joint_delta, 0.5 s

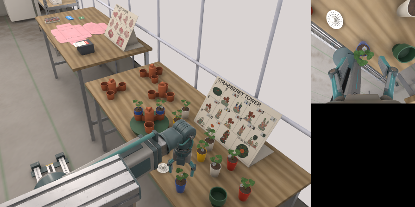R joints 84 91 3 13 0 -91 -40, 98 -473 828, 0 0 -100, -70 -71 0, 78. Torso joints 553. Base. Camera -490 -14 1729, 70 -40 -59, -51 -86 -2

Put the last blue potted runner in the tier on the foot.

R500432501501500568468500
